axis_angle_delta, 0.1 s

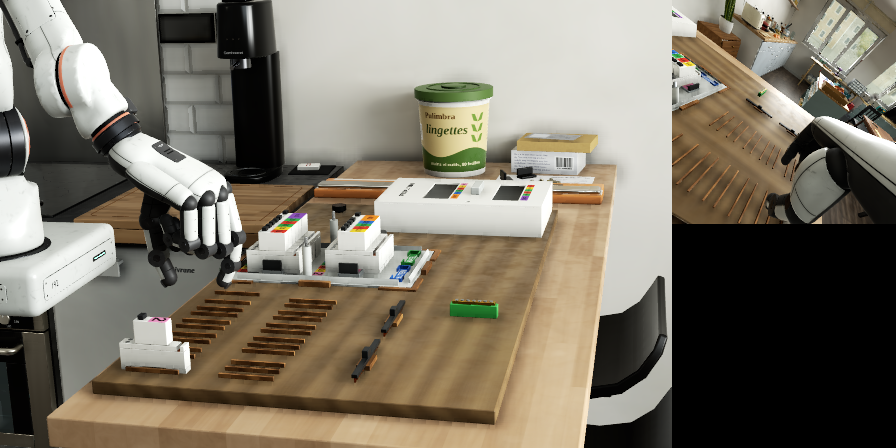R 509 -265 122, 1 2 -100, 100 -2 1, 34, tips 21 28 177, 21 105 178, 9 62 105, -14 57 93, -30 55 84. Base. Camera 1034 -1577 544, -24 94 -25, 97 24 -4

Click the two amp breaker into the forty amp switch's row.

position: -2.0 -5.2 -0.2; rotation: -0.85 0.53 -0.02 1.0; gripper: 3.4; thumb: 0.0 0.0 0.0; index: 0.0 0.0 0.0; middle: 0.0 0.0 -0.1; ring: 0.0 0.0 0.0; little: 0.0 0.0 0.0
base: 0.0 0.0 0.0
